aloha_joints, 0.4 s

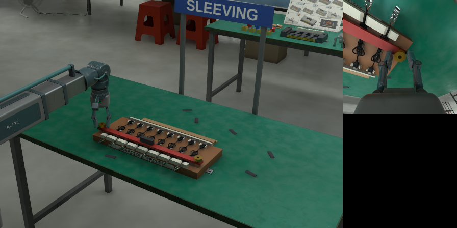R joints -32 94 78 78 0 -94 146, 573 326 69, 0 0 -100, -91 41 0, 38. Torso joints 546. Base. Camera 186 -1218 903, 37 81 -45, 91 -41 1
[-0.556, 1.637, 0.078, 0.078, 0.002, -1.636, 2.547, 0.40, 0.546, 0.000, 0.000, 0.000]

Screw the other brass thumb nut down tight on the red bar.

[-0.556, 1.637, 0.079, 0.079, 0.002, -1.638, 1.474, 0.40, 0.546, 0.000, 0.000, 0.000]
